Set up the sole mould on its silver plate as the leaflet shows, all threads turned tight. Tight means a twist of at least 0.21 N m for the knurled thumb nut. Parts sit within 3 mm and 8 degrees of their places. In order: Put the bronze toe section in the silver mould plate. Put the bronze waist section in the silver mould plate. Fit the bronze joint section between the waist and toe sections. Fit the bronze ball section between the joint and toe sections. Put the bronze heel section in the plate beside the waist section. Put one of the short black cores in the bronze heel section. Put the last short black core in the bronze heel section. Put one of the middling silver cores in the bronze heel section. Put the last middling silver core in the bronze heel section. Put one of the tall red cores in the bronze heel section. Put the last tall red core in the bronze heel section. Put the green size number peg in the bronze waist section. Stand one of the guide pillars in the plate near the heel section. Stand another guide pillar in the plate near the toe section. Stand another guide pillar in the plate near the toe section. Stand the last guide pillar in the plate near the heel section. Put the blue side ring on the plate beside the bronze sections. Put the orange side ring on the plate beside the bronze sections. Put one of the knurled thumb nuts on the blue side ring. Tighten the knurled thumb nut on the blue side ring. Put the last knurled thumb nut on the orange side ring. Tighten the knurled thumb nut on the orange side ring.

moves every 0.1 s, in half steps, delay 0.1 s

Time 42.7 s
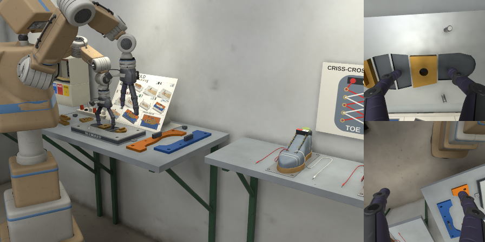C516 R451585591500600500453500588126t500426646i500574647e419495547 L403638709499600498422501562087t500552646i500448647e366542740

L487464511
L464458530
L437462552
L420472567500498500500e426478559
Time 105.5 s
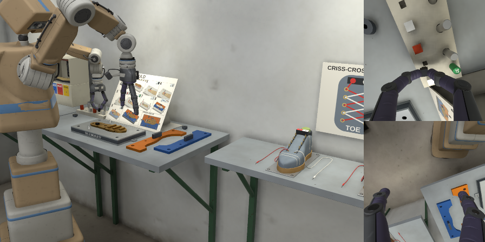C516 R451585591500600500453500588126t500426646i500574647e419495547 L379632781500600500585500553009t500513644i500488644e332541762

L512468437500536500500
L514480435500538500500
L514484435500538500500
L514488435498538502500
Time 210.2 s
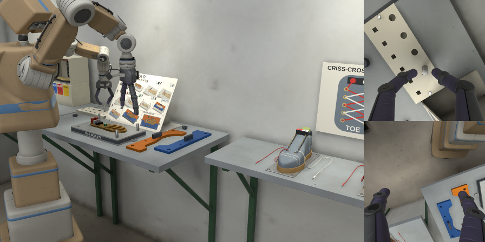C516 R451585591500600500453500588126t500426646i500574647e419495547 L384631798492598519593500538026t500522646i500479647e347542756

L498528496
L496522498
L498512498
hold
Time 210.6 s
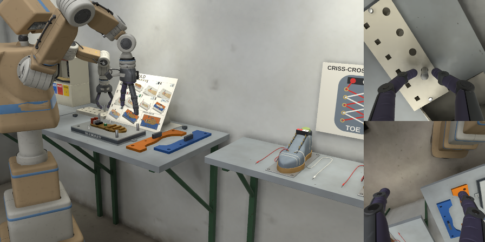C516 R451585591500600500453500588126t500426646i500574647e419496547 L384636798492598519593500538026t500522646i500479647e348547756

hold
hold
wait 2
L500496494
hold
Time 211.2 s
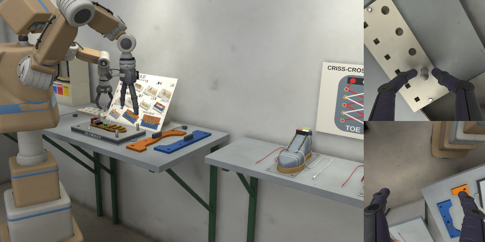C516 R451585591500600500453500588126t500426646i500574647e419496547 L384637798492598519593500538026t500522646i500479647e348547756

hold
hold
Lt500494500i500505500
hold
Li500505500
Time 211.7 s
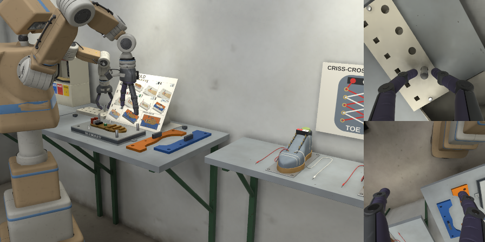C516 R451585591500600500453500588126t500426646i500574647e419496547 L384637797492598519593500538022t500519646i500481647e348547756

Lt500494500i500506500
Lt500495500i500505500
Lt500495500i500505500
Lt500498499i500503499
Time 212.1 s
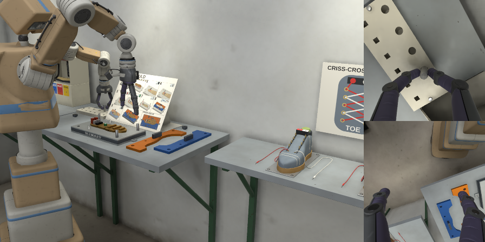C516 R451585591500600500453500588126t500426646i500574647e419496547 L384637797492598519593500538011t500513647i500486647e348547756

Lt500495497i500508496
Lt500492496i500513494
Li500512495
L498490496
L498474496
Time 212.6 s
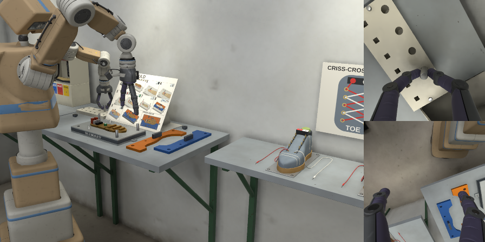C516 R451585591500600500453500588126t500426646i500574647e419496547 L384637797492598519593500538009t500513646i500487646e348547756

L497456486
L493444458500498500500
L491442430
L492450408500498500500e478454503
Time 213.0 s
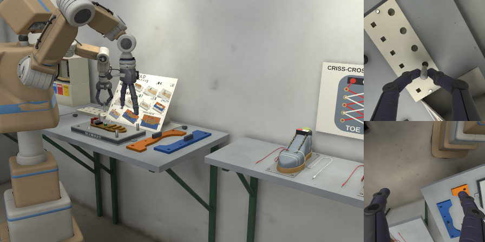C516 R451585591500600500453500588126t500426646i500574647e419496547 L384629794492598519592500538009t500513646i500487646e344542757

L491458392e488448495
L490466384498496502500e497450488
L488472385e509456481
L490476384e516458477
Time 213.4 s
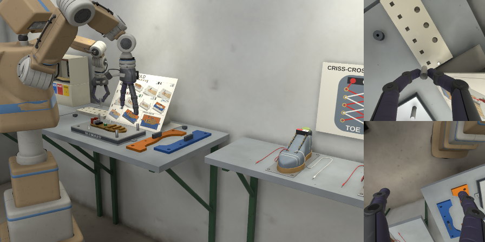C516 R451585591500600500453500588126t500426646i500574647e419495547 L383620771492598520592499539009t500513646i500487646e340529756

L490478382498496500500e524460472
L488482385e530468470
L488486385e537464459
L490488384496498502500e545470453
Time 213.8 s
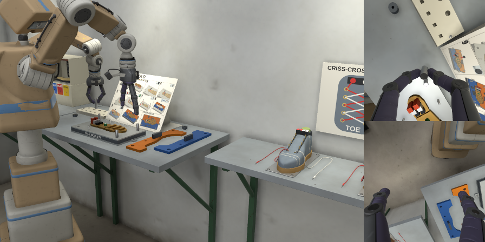C516 R451585591500600500453500588126t500426646i500574647e419496547 L382616747493598520591498541009t500513646i500487646e345521750

L490492384496496502500e549480453
L490498384
L490508386498496502500
L491520392
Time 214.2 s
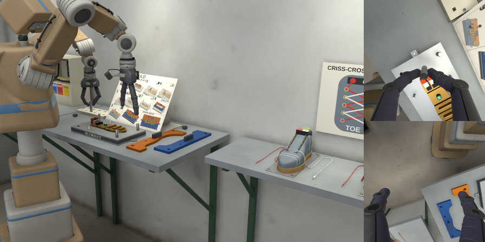C516 R451585591500600500453500588126t500426646i500574647e419495547 L381615726492598520591499542009t500513646i500487646e353518743

L492528410
L492532442
L494528470
L495514492
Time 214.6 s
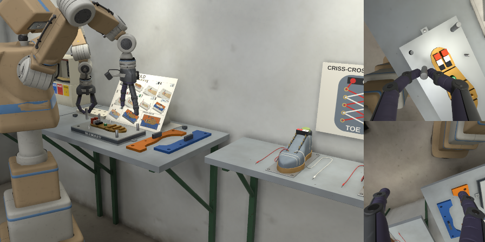C516 R451585591500600500453500588126t500426646i500574647e419495547 L380620708491598519590500544009t500513646i500487646e365521732

hold
hold
L498498500
B500500502
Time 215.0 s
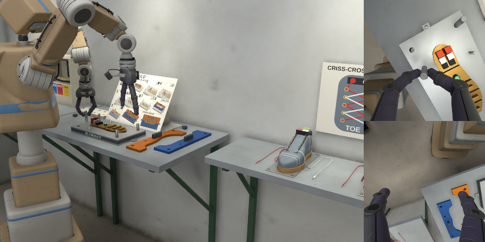C516 R451585591500600500453500588126t500426646i500574647e419496547 L380623707491598519590500544009t500513646i500487646e366523732

B502499509
B505498521
B508496534
B511495545
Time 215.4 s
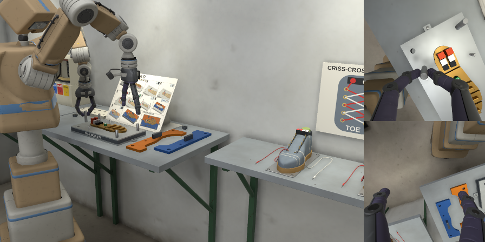C516 R454585596500600500449500586126t500426646i500574647e425496552 L378623708490598518588500547009t500513646i500487646e362523733

B514495556
B516494565
B517493571
B518493576
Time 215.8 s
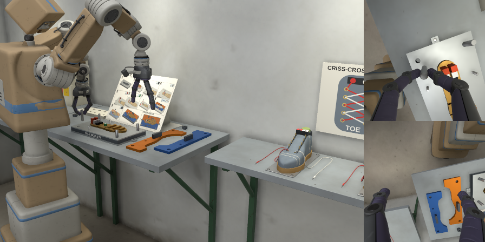C516 R465585617500600500435500576126t500426646i500574647e445495571 L370623715487598516579500562009t500513646i500487646e349523737

B519493578
B519493579
B519492579
B518493574
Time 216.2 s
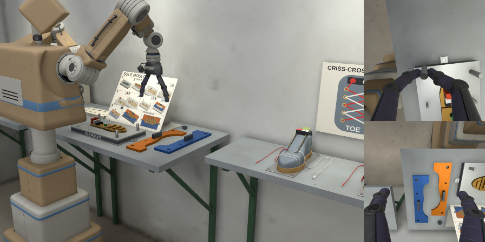C516 R472585647500600500420500560126t500426646i500574647e463495598 L358623721484598513563500578009t500513646i500487646e333523738

B517494568
B515494560
B512495550
B509496540
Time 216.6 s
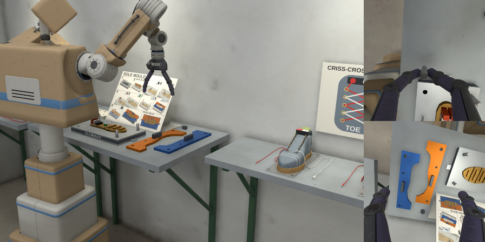C516 R473585671500600499411500545126t500426646i500574647e472495616 L349623724482598510549500587009t500513646i500487646e322523737

B506497527
B504498514
hold
hold
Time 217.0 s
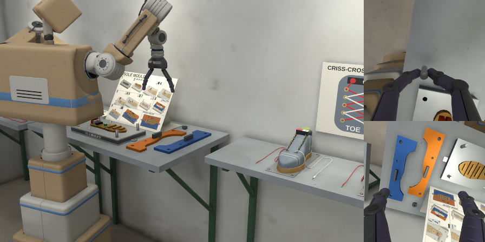C516 R472585683500600500407500537126t500426646i500574647e476495628 L343623725481598508541500591009t500513646i500487646e316523735

hold
L513496491 B500500500
L533496482
L558498470500498500500
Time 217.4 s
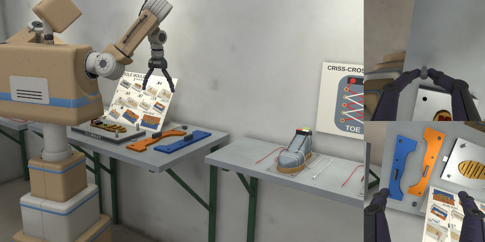C516 R472585683500600500407500537126t500426646i500574647e476496629 L346622724481598508541500591009t500513646i500487646e320523734

L574498461e576498467
L579502459500498498500e581492454
L577508459502498498500e577502455
L554518470e556516470
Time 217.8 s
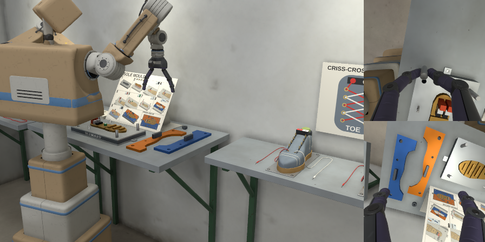C516 R473585683500600500407500537126t500426646i500574647e476495629 L359623718480598508540500592009t500513646i500487646e332523729

L529522484500498498500
L510516493
hold
hold
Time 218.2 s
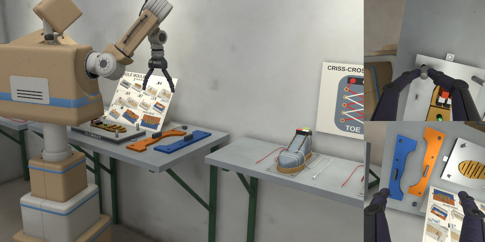C516 R473585683500600500407500537126t500426646i500574647e476495629 L368627714481598508538500592009t500513646i500487646e341526725

hold
hold
hold
L496498500
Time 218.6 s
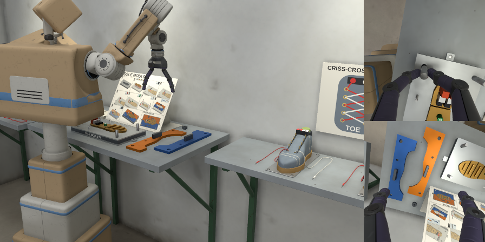C516 R473585683500600500407500537126t500426646i500574647e476495629 L368627713481598508538500592009t500513646i500487646e341526725

L494498502
hold
hold
hold
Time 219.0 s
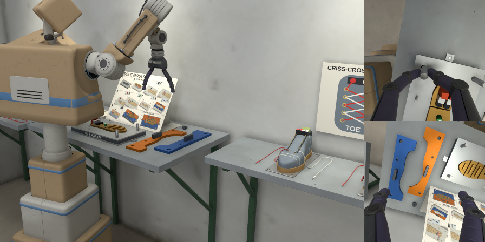C516 R473585683500600500407500537126t500426646i500574647e476495629 L367627714481598508538500592009t500513646i500487646e340526725

L498504496498500500500
L498508494496500500500
L498512496
L498512498
L498512498
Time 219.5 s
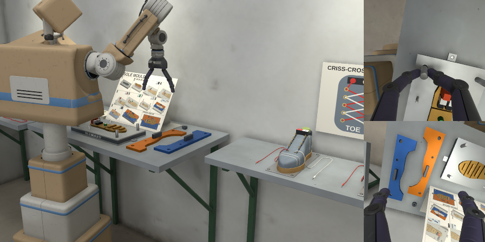C516 R473585683500600500407500537126t500426646i500574647e476495629 L367629713481598506538502592009t500513646i500487646e341528726

L498508498
hold
hold
hold
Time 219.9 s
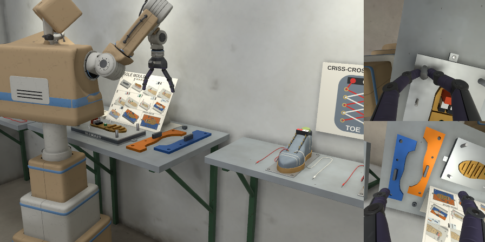C516 R473585683500600500407500537126t500426646i500574647e476495629 L367631713481598506538502592009t500513646i500487646e341529726

L496504500
L496512500
L498514498
L498512498
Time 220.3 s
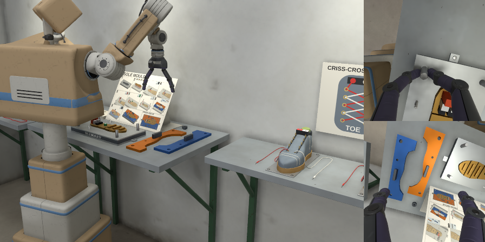C516 R473585683500600500407500537126t500426646i500574647e476495629 L367634713481598506538502592009t500513646i500487646e342531726

L498510498
L498508498
hold
hold
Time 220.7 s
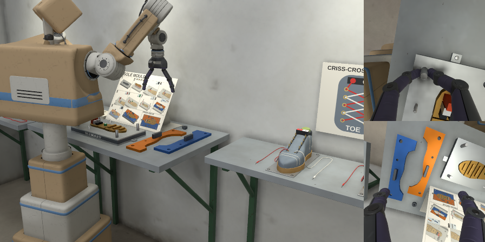C516 R473585683500600500407500537126t500426646i500574647e476495629 L367636713481598506538502592009t500513646i500487646e342533726

hold
R498496498
R504494496
R512492493502500500500
R523488488506498498500
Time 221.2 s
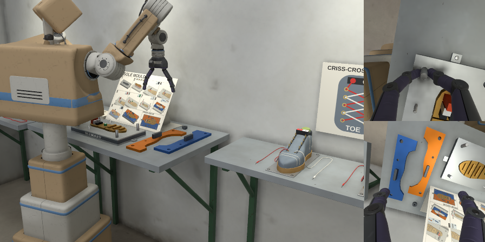C516 R474584682500600500407500537126t500426646i500574647e476496627 L367636713481598506538502592009t500513646i500487646e342533726

R533484482508498497500
R540482475510498497500e505502460
R548482471510498497500e505502452
R552484464512496497500e506508445
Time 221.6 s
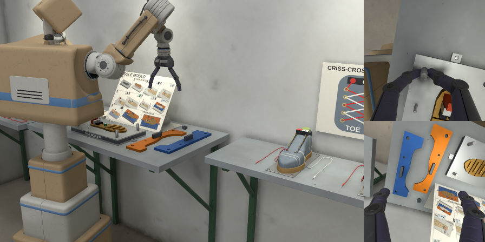C516 R483582678501600507407498536126t500426646i500574647e478496618 L367636713481598506538502592009t500513646i500487646e342533726

R555486458514494497500e512516437
R555492452514492499500e514524433
R553498448514490501500e513532431
R546508445514486501500e515540429
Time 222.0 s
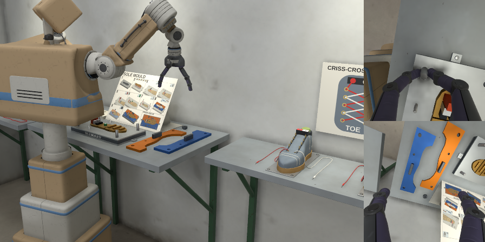C516 R494580670500599516405495531126t500426646i500574647e480499606 L367636713481598506538502592009t500513646i500487646e342533726

R538520445516480501500
R529534450516476503500
R517546459518472505500e520572443
R502554470518466505500e523580452
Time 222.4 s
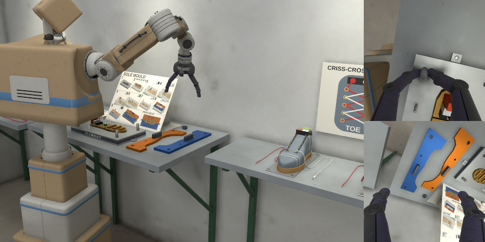C516 R502586660494596528402489515126t500426646i500574647e484510591 L367636713481598506538502592009t500513646i500487646e342533726

R487562483518458503500e528588466
R476566498518452503500e531590482
R463566515520446501500e530586498
R454564525520440499500e533588514
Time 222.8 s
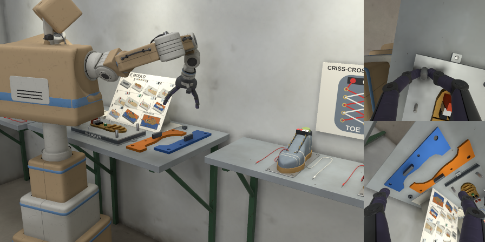C516 R499600658479590538403485481126t500426646i500574647e489528582 L367636713481598506538502592009t500513646i500487646e342533726

R444560536522434495500e532582530
R439554544521426491500e535572546
R439546546521424489500e534558558
R441534544521422485500e528540564
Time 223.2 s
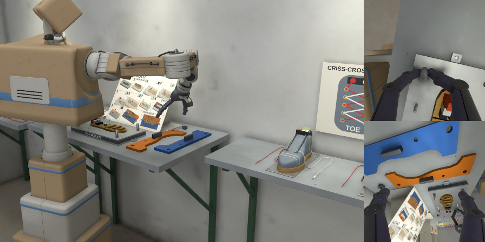C516 R486613668462585536428497430126t500426646i500574647e497547590 L367636713481598506538502592009t500513646i500487646e342533726

R447526542521420481500e525530569
R452520535520420477500e521514573 Le504500496
R466514530518422473500e517498571 Le504500496
R480506523514424469500e515480569
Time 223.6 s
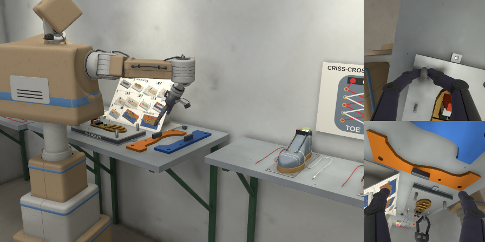C516 R476619675458587525479517404126t500426646i500574647e501551605 L367636713481598506538502592009t500513646i500487646e342532726

R493502516512428469500e506474566 L496498498
R503496510508432469500e504466560
R514492505506436468500e500458554
R524486502504442468500e497452544
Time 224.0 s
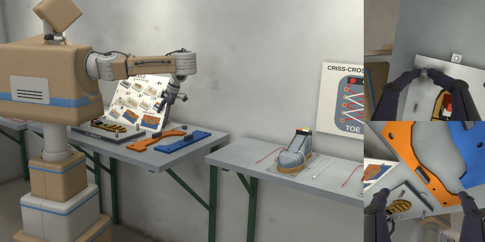C516 R477619678467593513527522406126t500426646i500574647e502546614 L367636713481598506538502592009t500513646i500487646e342532726

R530482498502448470500e493452539
R536480496498454470500e490450535
R536478494496460472500e490456529
R536476492496466476500e489460521
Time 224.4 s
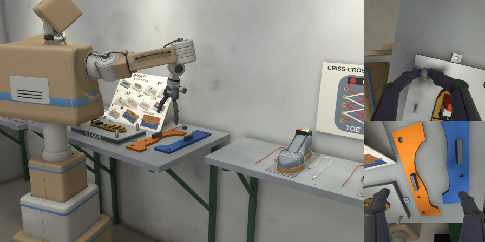C516 R485616677484599505562514423126t500426646i500574647e501536621 L367636713481598506538502592009t500513646i500487646e342532726

R532478492497472480500e489464517
R526480492497480484500e491470511
R520482495497484486500e493478511
R514486495497490490500e495486510
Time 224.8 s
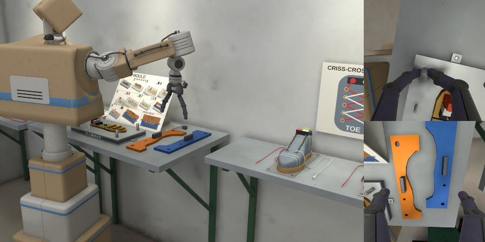C516 R492613676497600501576503436126t500426646i500574647e499529624 L367636713481598506538502592009t500513646i500487646e342532726

R506492498498494494500e497492508
R500494498
R496496498500500500500
hold
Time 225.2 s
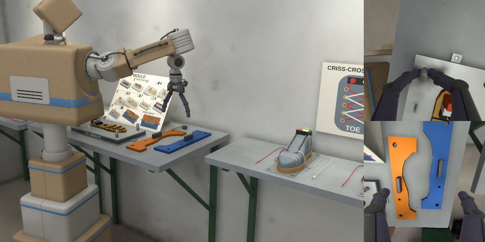C516 R493611676500600500579500439126t500426646i500574647e498527625 L367636713481598506538502592009t500513646i500487646e342532726

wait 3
R496494496
R494494496
hold
hold
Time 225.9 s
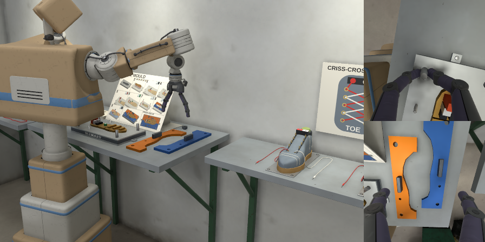C516 R493611675500600500579500439126t500426646i500574647e498527624 L367636713481598506538502592009t500513646i500487646e342532726

R500498498t500501500i500499500
R508510495t500512500i500488500 Lt500497499i500505498
R519526491 Lt500501500i500499500
R533546486t500511500i500489500 Lt500503500i500498500
R543560483t500507499i500490499 L498496498t500504500i500496500
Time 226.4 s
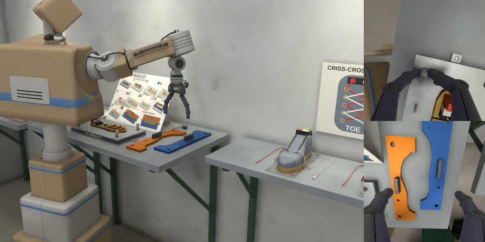C516 R496615674500600500579500439110t500436646i500563647e499530624 L367636713481598506538502592011t500514646i500486647e342532726

R545568481t500506500i500489500e512546495 L496482500t500510500i500491500
R541566481t500505500i500489500e512550493 L494462502t500508500
R527556486t500506500i500488500e508540497 L483438513500500498500i500494500
R513542491t500507500i500489500e504530504 L470422526498500494500
